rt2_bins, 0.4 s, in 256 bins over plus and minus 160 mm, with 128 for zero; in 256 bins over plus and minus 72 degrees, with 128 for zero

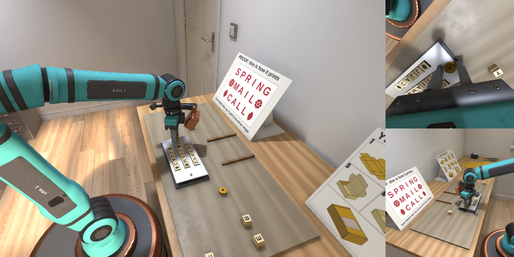R 399 197 878, 0 0 -100, 20 98 0, 33. Camera 424 -503 1419, 6 81 -58, 100 -9 -2

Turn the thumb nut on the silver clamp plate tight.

0 128 128 128 128 128 210 178
